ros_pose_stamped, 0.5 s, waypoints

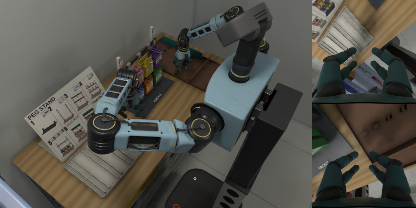R 485 -414 896, 0 0 -100, -51 -86 0, 23, tips 19 -20 131, 19 20 131, -19 20 131, -19 -20 131. L 422 144 1079, 3 -2 -100, -71 -71 -1, 33, tips 19 25 131, 19 -25 131, -19 -25 131, -19 25 132. Base. Camera -84 669 2015, 36 -52 -77, -82 -58 0
right_pose: {position: {x: 0.4848, y: -0.4141, z: 0.8955}, orientation: {x: 0.964, y: -0.266, z: 0.000, w: 0.001}}
right_gripper: {position: 0.0232}
right_thumb: {thumb_x: 0.0188, thumb_y: -0.0199, thumb_z: 0.1312}
right_index: {index_x: 0.0186, index_y: 0.0195, index_z: 0.1308}
right_middle: {middle_x: -0.0186, middle_y: 0.0201, middle_z: 0.1310}
right_ring: {ring_x: -0.0186, ring_y: -0.0196, ring_z: 0.1309}
left_pose: {position: {x: 0.4217, y: 0.1444, z: 1.0786}, orientation: {x: 0.923, y: -0.384, z: 0.020, w: 0.005}}
left_gripper: {position: 0.0333}
left_thumb: {thumb_x: 0.0186, thumb_y: 0.0246, thumb_z: 0.1311}
left_index: {index_x: 0.0186, index_y: -0.0248, index_z: 0.1312}
left_middle: {middle_x: -0.0186, middle_y: -0.0247, middle_z: 0.1308}
left_ring: {ring_x: -0.0186, ring_y: 0.0248, ring_z: 0.1316}
base: {forward: 0.0000, left: 0.0000, turn_left: 0.000}

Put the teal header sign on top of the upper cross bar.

right_gripper: {position: 0.0229}
right_thumb: {thumb_x: 0.0188, thumb_y: -0.0193, thumb_z: 0.1311}
right_index: {index_x: 0.0186, index_y: 0.0198, index_z: 0.1309}
right_middle: {middle_x: -0.0186, middle_y: 0.0195, middle_z: 0.1308}
right_ring: {ring_x: -0.0186, ring_y: -0.0198, ring_z: 0.1310}
left_pose: {position: {x: 0.4225, y: 0.1440, z: 1.0791}, orientation: {x: 0.923, y: -0.384, z: 0.021, w: 0.003}}
left_gripper: {position: 0.0338}
left_thumb: {thumb_x: 0.0186, thumb_y: 0.0249, thumb_z: 0.1311}
left_index: {index_x: 0.0186, index_y: -0.0251, index_z: 0.1313}
left_middle: {middle_x: -0.0186, middle_y: -0.0255, middle_z: 0.1317}
left_ring: {ring_x: -0.0186, ring_y: 0.0249, ring_z: 0.1315}
base: {forward: -0.0148, left: -0.0456, turn_left: 0.045}
